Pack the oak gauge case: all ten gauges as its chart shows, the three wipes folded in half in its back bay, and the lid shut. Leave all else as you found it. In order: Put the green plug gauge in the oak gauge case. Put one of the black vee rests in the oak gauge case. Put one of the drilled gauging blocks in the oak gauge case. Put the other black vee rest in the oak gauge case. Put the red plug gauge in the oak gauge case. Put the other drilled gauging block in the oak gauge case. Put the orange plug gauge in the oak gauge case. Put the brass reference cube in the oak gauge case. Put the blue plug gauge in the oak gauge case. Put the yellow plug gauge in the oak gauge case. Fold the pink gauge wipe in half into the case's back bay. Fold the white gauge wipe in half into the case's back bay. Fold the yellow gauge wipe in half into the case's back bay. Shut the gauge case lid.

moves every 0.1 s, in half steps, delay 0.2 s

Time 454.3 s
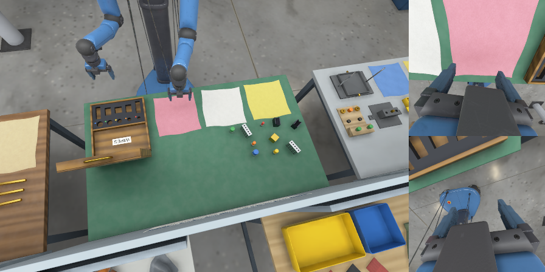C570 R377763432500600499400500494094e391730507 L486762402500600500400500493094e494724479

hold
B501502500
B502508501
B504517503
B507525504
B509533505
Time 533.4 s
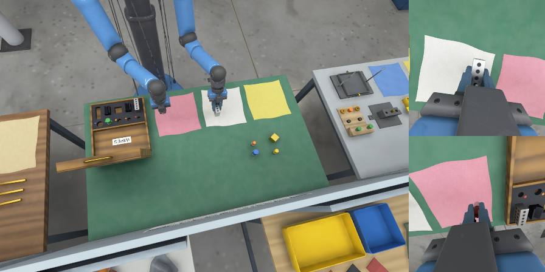C570 R463764382500600500402500478012e409720440 L537765389508594467402500478025e495728476

B492460501
B493464501
B494469500
B495474500
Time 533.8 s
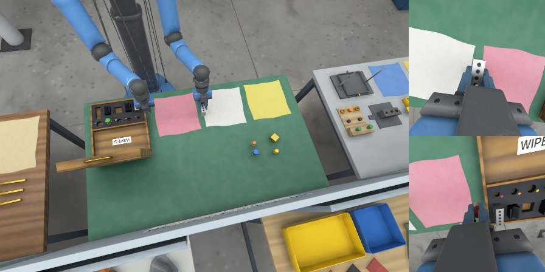C570 R441764382500600500402500478012e389720440 L515765389508594467402500478025e475728476

B496477500
B497481500
B497487500
B498492500
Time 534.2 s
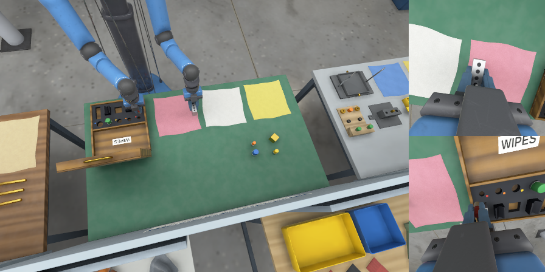C570 R429764382500600500402500478012e377720439 L504765389508594467402500478025e462728476

hold
hold
hold
hold
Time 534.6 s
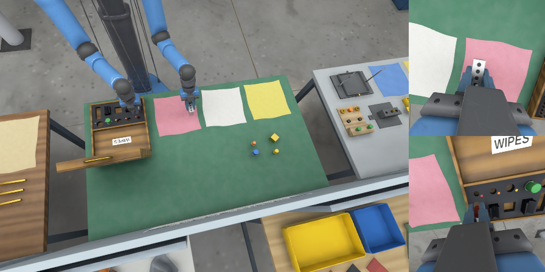C570 R426764382500600500402500478012e372720439 L500765389508594467402500478025e458728476

hold
hold
hold
hold
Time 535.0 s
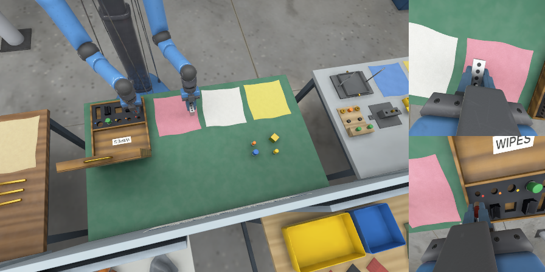C570 R427764382500600500402500478012e373720439 L501765389507594467402500478025e459728476

hold
hold
R500508496
R498518494500502500500
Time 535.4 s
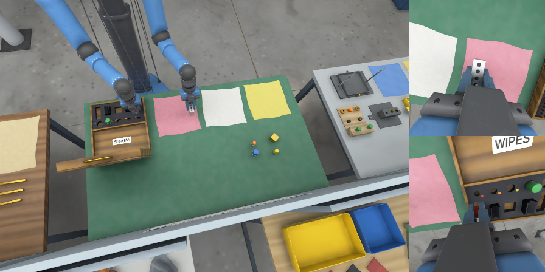C570 R426764382500600500402500478012e373720439 L501765389508594467402500478025e458728476

R496526492
R498534492
R500534496
R500530500
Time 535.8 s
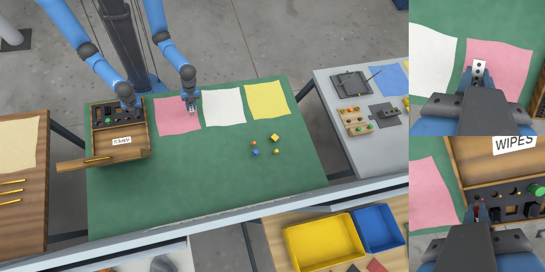C570 R426769380500600500402500479012e373719439 L501765389508594467402500478025e458728476

R500522502
R498514502
hold
hold
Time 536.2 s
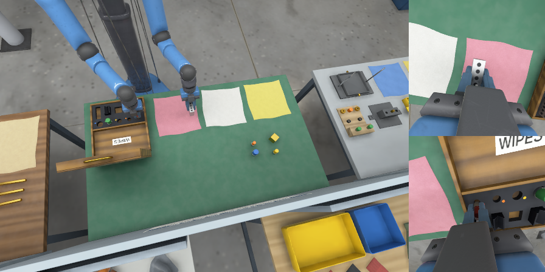C570 R426775380500600500402500479012e372719439 L501765389508594467402500478025e458728476

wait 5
R500498502
hold
hold
hold
R500500502
R500502502
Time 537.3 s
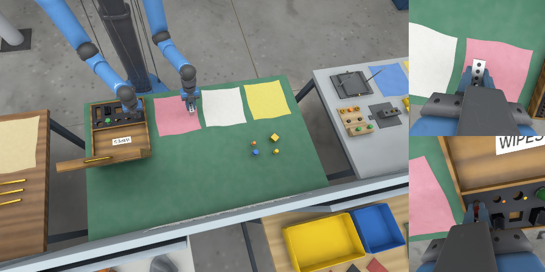C570 R426776380500600500402500479012e372719439 L501765389508594467402500478025e458728476

R500504500
R500506500
R500508500
R500506502
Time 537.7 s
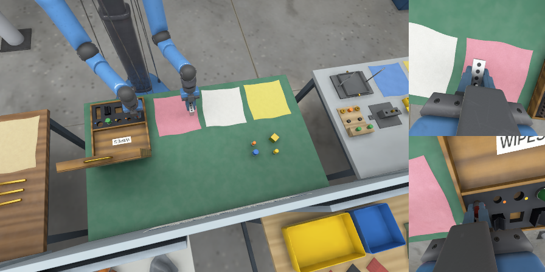C570 R427776380500600500402500479012e372719439 L501765389508594467402500478025e458728476

R500504502
hold
hold
hold
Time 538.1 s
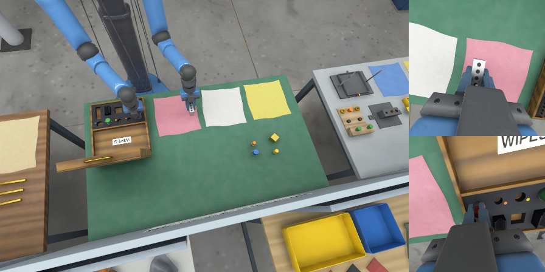C570 R427778380500600500402500479012e372719439 L501765389508594467402500478025e458728476

R500500500
hold
hold
R500500502
R500502502
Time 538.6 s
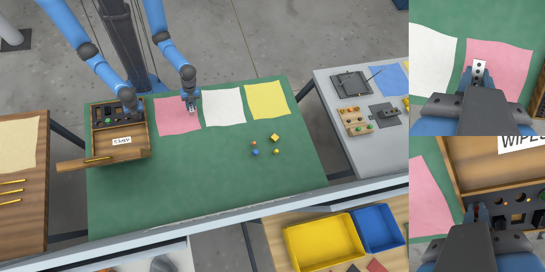C570 R427778380500600500402500479012e373719439 L501765389508594467402500478025e458728476

R500506502
R500508500
R500510500
R500508500
R500506502
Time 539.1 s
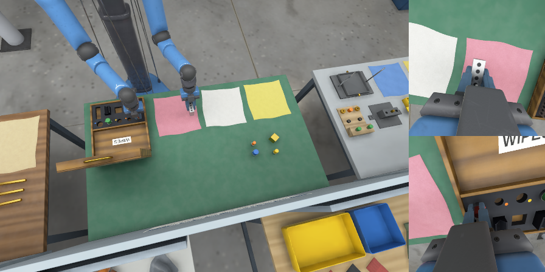C570 R427779380500600500402500479012e373719439 L501765389508594467402500478025e458728476

R500504502
hold
hold
R500500500500500500514
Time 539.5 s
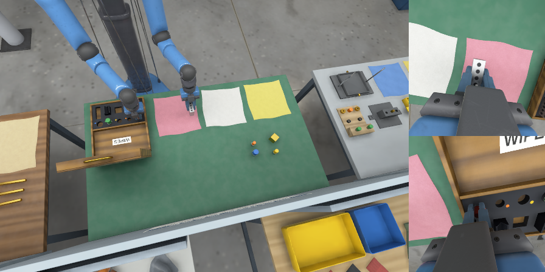C570 R427781380500600500402500479012e373719439 L501765389508594467402500478025e458728476

hold
hold
hold
hold
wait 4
